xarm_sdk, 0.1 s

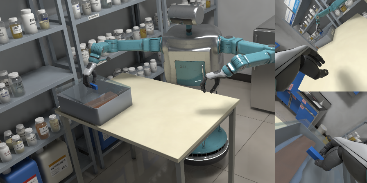R 582 -514 162, 2 0 -100, 93 -36 2, 10, tips 16 33 123, 18 58 125, 4 58 124. L 533 175 142, 8 -30 -95, -24 92 -31, 22, tips 15 -28 125, 21 -65 125, 4 -66 125. Base. Camera 2120 431 953, -83 -35 -44, -33 94 -12
right.set_servo_cartesian([581.9, -513.9, 161.6, 179.0, -0.4, 68.8])
right.set_gripper_position(88)
right.move_thumb(15.8, 33.0, 123.5)
right.move_index(17.8, 58.2, 124.6)
right.move_middle(4.3, 57.8, 124.1)
left.set_servo_cartesian([533.5, 174.8, 142.4, -162.2, 0.1, -165.5])
left.set_gripper_position(195)
left.move_thumb(15.2, -28.4, 124.6)
left.move_index(21.2, -65.3, 125.5)
left.move_middle(4.1, -65.6, 125.3)
base.move(0.0, 0.0, 0.0)

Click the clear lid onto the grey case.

right.set_servo_cartesian([580.6, -516.4, 160.8, 179.0, -0.3, 68.8])
right.set_gripper_position(0)
right.move_thumb(17.7, 58.5, 113.2)
right.move_index(19.5, 40.0, 116.8)
right.move_middle(4.6, 50.7, 121.0)
left.set_servo_cartesian([533.3, 175.3, 142.3, -162.2, 0.1, -165.5])
left.move_thumb(15.1, -28.5, 124.6)
left.move_index(21.2, -65.4, 125.5)
